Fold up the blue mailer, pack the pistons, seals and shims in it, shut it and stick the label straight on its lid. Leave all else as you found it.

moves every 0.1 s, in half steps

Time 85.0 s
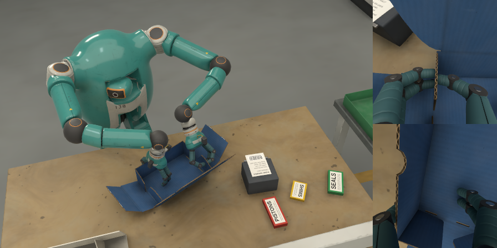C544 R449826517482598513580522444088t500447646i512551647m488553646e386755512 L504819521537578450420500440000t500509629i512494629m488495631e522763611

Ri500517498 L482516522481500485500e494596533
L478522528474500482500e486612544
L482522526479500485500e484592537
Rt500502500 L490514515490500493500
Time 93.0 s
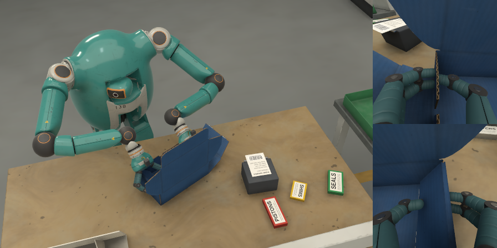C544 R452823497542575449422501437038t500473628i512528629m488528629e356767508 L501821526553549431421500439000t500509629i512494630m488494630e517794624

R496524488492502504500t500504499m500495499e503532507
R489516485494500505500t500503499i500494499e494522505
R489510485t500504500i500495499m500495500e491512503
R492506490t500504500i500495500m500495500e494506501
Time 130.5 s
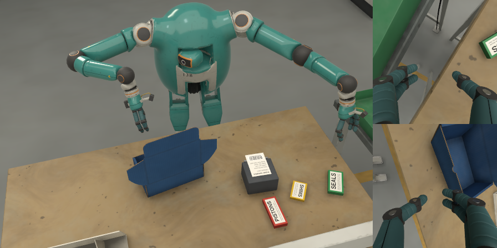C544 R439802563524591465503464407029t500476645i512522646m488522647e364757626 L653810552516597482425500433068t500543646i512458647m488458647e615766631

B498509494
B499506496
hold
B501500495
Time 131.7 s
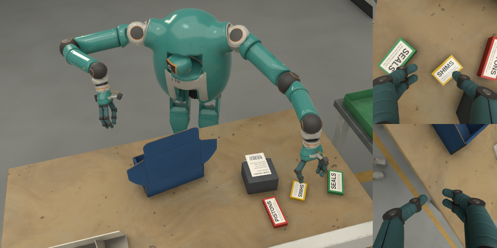C544 R398802572512591460473464411029t500476645i512522646m488522647e350757653 L597810492509597478408500461068t500543646i512458647m488458647e591766583

B522491437
B519492446
B515494458
B510496472
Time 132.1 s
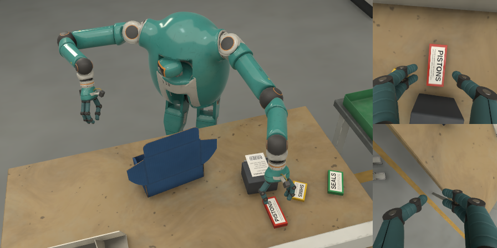C544 R380802579505591458460464416029t500476645i512522646m488522647e344757669 L565810471506597477403500475068t500543646i512458647m488458647e570766559

B505499487
hold
hold
hold
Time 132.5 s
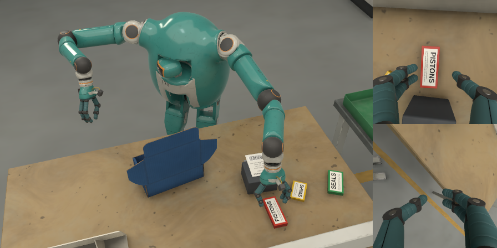C544 R379802580505591458459464416029t500476645i512522646m488522647e343757671 L563810470506597477403500476068t500543646i512458647m488458647e567766556

hold
hold
hold
hold
L513516499500502500500
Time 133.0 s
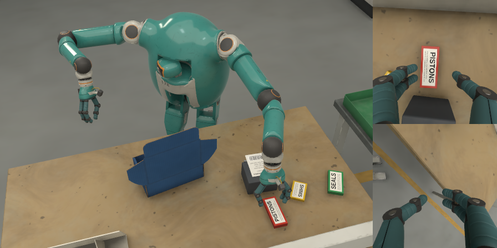C544 R379802580505591458459464416029t500476645i512522646m488522647e343757671 L562810470506597477403500476068t500543646i512458647m488458647e567766556

L523534499
L519546501
L512550501500502500500
L504546501
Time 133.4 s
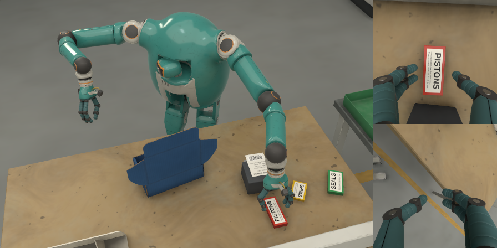C544 R379802580505591458459464416029t500476645i512522646m488522647e343757671 L566819469505597477402500478068t500543646i512458647m488458647e567770557

L502540501t500496500i500504500m500504500
L500532500t500495500i500505500m500505500
L500526500t500495500i500505500m500505500
L500514500t500495500i500505500m500505500
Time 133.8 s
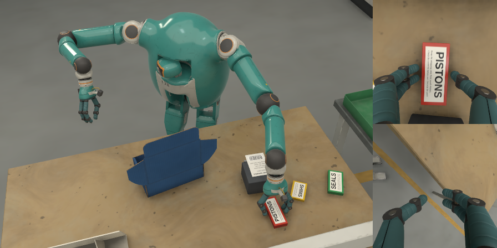C544 R379802580505591458459464416029t500476645i512522646m488522647e343757671 L566826469505597477402500478060t500539646i512462647m488462647e566773558

Lt500495500i500505500m500505500
Lt500495500i500505500m500505500
Lt500495500i500505500m500505500
Lt500500499i500505500m500505500
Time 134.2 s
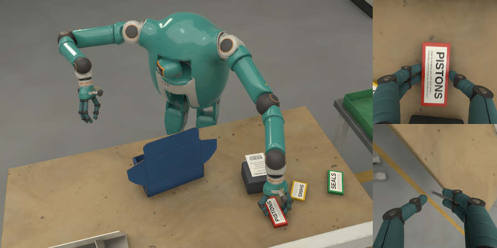C544 R379802580505591458459464416029t500476645i512522646m488522647e343757671 L567827470506597477402501478052t500534646i512467647m488464646e566773558

Lt500501500i500501500m500505500
hold
Lt500498500i500501500m500501500
Lt500494499i500504499m500503500
Lt500490498i500507498m500506499
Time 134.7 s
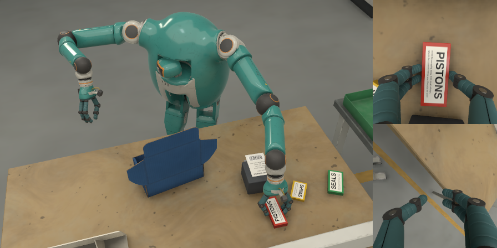C544 R379802580505591458459464416029t500476645i512522646m488522647e343757671 L567827470506597477402501478050t500534645i512468647m488466646e566773558

Lt500490498i500509498m500508499
Lt500490498i500510498m500508499
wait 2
L496474502500504503500
L491442506500508503500
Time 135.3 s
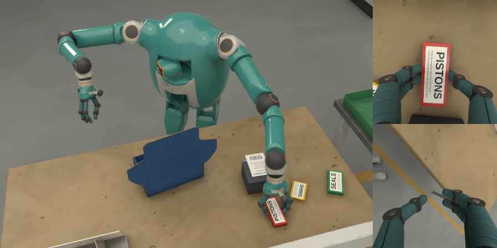C544 R379802580505591458459464416029t500476645i512522646m488522647e343757671 L566825470505597477402500479047t500533645i512469646m488468646e567773558

L483408517499514504500
L469394534501520508500
L452400554502528514500
L440414568501532516500e549488527
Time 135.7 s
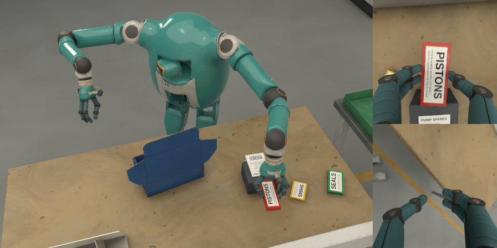C544 R379801580505591458459464416029t500476645i512522646m488522647e343757671 L559805477496597477400494494047t500533645i512469646m488468646e575768561

L435428579501534513500e550494530
L433432585498536510500e545496529
L433436590494536508500e544492531
L434430591490538508500e546474535
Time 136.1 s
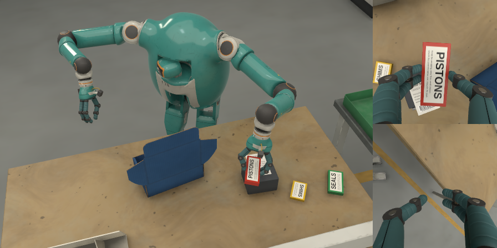C544 R379802580505591458459464416029t500476645i512522646m488522647e343757671 L545790494483596477403488520047t500533645i512469646m488468646e585767568

L436434592487538505500e542472531
L438434593485538504500e540460530
L438438593486538502500e533460526
L436434592483540503500
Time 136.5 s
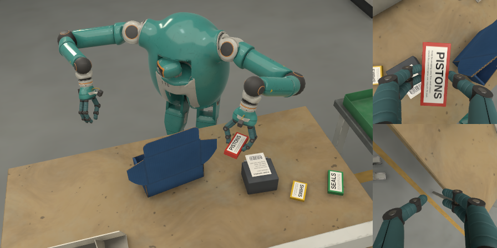C544 R379802580505591458459464416029t500476645i512522646m488522647e343757671 L531776514475593472413490547047t500533645i512469646m488468646e594759574

L428444589484540501500
L417454584486540500500
L402472571490540498500
L388492556493538495500e440486446
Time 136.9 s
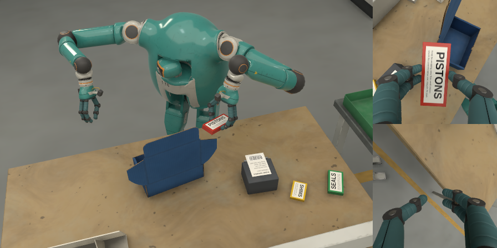C544 R379802580505591458459464416029t500476645i512522646m488522647e343757671 L513767532467590471430498572047t500533645i512469646m488468646e590756570

L380514536497534493500e420492437
L380530521501530491500
L379546509504526491500e393518437
L383554496505522489500e398508451
